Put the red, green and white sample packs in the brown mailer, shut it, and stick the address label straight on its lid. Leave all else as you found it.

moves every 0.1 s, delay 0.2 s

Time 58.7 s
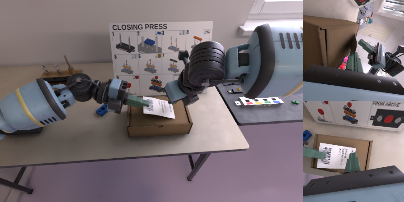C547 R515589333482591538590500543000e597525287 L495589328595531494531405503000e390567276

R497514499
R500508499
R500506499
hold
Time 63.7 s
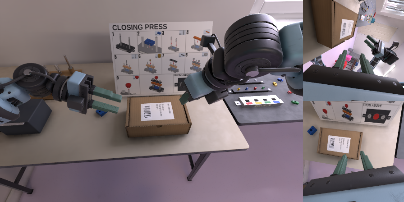C547 R526572321482590539590500543040e610518277 L475573317594534495534406503040e372556263

hold
hold
hold
hold
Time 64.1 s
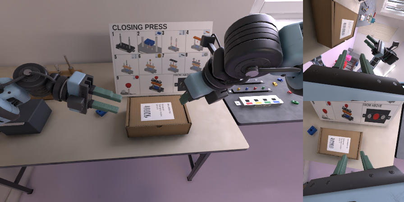C547 R526572321482590539590500543040e610518277 L475573317594534495534406503040e372556263

done
